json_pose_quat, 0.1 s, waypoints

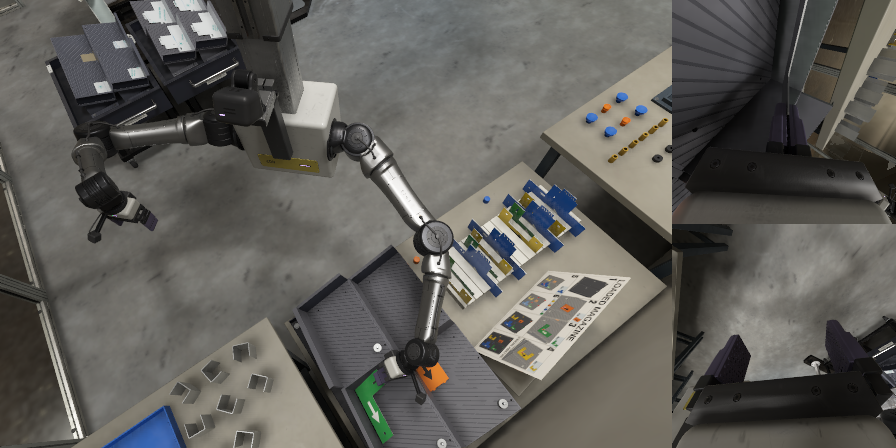R 419 -361 451, 0 0 -100, 0 -100 0, 94. L 683 404 147, 46 -60 -66, 29 -60 75, 1. Base. Camera 774 389 1385, -42 -16 -89, -20 98 -8
{"right": {"position": [0.419, -0.361, 0.451], "rotation": [0.000, 1.000, 0.000, 0.000], "gripper": 0.094}, "left": {"position": [0.683, 0.404, 0.147], "rotation": [0.384, 0.879, 0.234, 0.158], "gripper": 0.001}, "base": [0.000, 0.000, 0.000]}

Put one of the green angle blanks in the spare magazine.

{"right": {"position": [0.420, -0.361, 0.451]}, "left": {"position": [0.684, 0.405, 0.145], "rotation": [0.382, 0.880, 0.233, 0.161], "gripper": 0.000}}
